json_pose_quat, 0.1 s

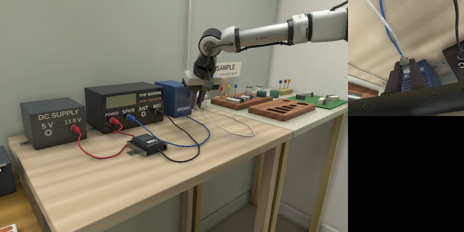R 777 -233 72, 38 -18 -91, 44 90 0, 15. Camera 237 387 277, 69 -66 -29, -69 -72 3
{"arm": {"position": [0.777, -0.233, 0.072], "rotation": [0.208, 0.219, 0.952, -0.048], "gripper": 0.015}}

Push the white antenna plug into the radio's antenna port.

{"arm": {"position": [0.783, -0.174, 0.071], "rotation": [0.212, 0.147, 0.966, -0.033], "gripper": 0.000}}
